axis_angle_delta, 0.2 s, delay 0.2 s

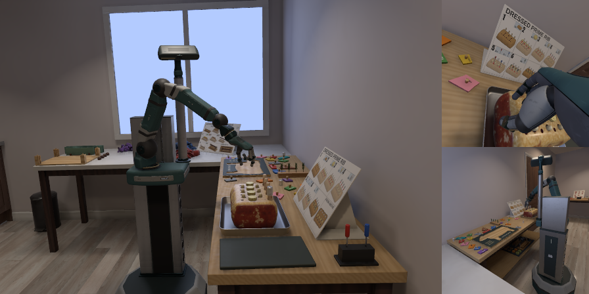R 254 529 198, -9 7 -99, 51 86 2, 25, tips 15 19 125, 15 74 126, 7 44 74. Base. Camera 1718 474 559, -98 -4 -19, -4 100 -3

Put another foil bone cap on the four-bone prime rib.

position: -8.4 -2.2 -4.3; rotation: -0.14 -0.20 0.97 11.5; gripper: 2.5; thumb: 0.0 0.0 0.0; index: 0.0 0.0 0.0; middle: 0.0 0.0 0.0
base: 0.0 0.0 0.0
